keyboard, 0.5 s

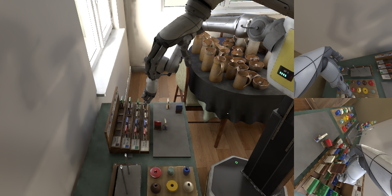R -34 732 870, -46 87 16, -6 15 -99, 21, tips 14 25 134, 16 76 135, 7 49 67, -12 47 60. L 53 290 489, 0 100 0, 91 0 41, 104, tips 9 10 133, 25 -112 135, 6 -113 135, -11 -113 131. Base. Camera 888, -2 64 77, 100 3 0

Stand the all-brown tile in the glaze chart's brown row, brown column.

R> a112 r13 w17 q1 x15
